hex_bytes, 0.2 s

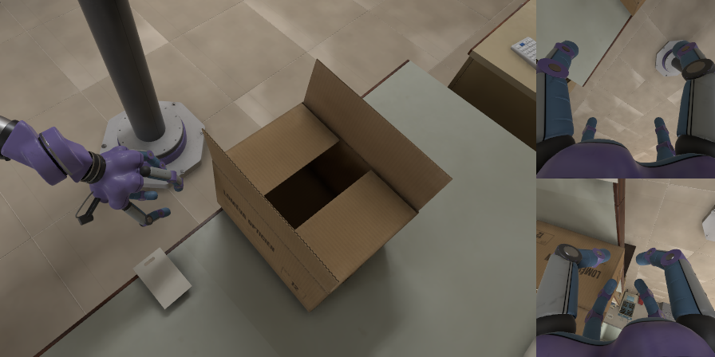R -191 823 389, 56 82 16, -12 -11 99, 69, tips 0 -50 179, 39 0 179, 0 39 179, -39 0 179. L 195 486 776, 0 100 0, -78 0 -62, 195, tips 0 110 179, 110 0 179, 0 -110 179, -110 0 179. Camera 971, 6 88 46, 100 -7 0

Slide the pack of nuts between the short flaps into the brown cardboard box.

8D27959188E16B0728C068008628007BC8008028007BC802844800802800800800800800800000800800800800800800800800800800800800
